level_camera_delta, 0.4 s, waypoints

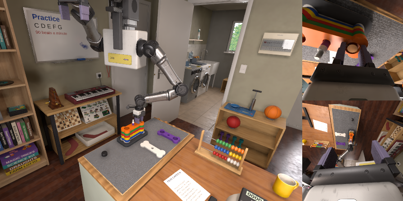R -321 -55 722, 0 100 0, -93 0 38, 94. L -61 625 1059, 0 100 0, 54 0 84, 36. Base. Camera 763, 2 39 92, 100 -6 0

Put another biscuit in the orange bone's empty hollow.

L506487506500501500500 B500500500
